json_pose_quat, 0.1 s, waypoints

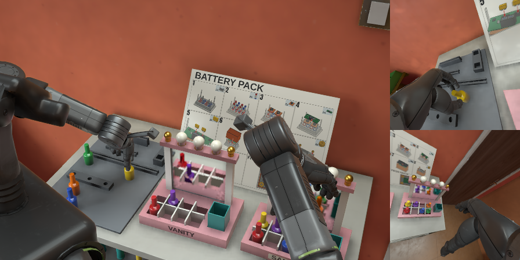R 459 -291 343, -1 0 -100, 96 -26 0, 96, tips 15 -12 123, 21 106 124, 4 106 125, -13 107 122, -28 104 102. L 499 306 74, 0 0 -100, -68 -73 0, 27, tips 15 -26 125, 24 -68 126, 6 -68 125, -10 -40 66, -22 -39 59. Camera -201 -626 1039, 59 55 -59, 68 -73 -1
{"right": {"position": [0.459, -0.291, 0.343], "rotation": [0.000, -0.794, -0.607, 0.003], "gripper": 0.096, "thumb": [0.015, -0.012, 0.123], "index": [0.021, 0.106, 0.124], "middle": [0.004, 0.106, 0.125], "ring": [-0.013, 0.107, 0.122], "little": [-0.028, 0.104, 0.102]}, "left": {"position": [0.499, 0.306, 0.074], "rotation": [0.001, -0.930, 0.368, 0.000], "gripper": 0.027, "thumb": [0.015, -0.026, 0.125], "index": [0.024, -0.068, 0.126], "middle": [0.006, -0.068, 0.125], "ring": [-0.010, -0.040, 0.066], "little": [-0.022, -0.039, 0.059]}}

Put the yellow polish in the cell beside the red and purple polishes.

{"right": {"rotation": [0.000, -0.791, -0.612, 0.002]}, "left": {"gripper": 0.015, "thumb": [0.015, -0.032, 0.125], "index": [0.023, -0.062, 0.126], "middle": [0.006, -0.063, 0.125], "little": [-0.021, -0.039, 0.060]}}
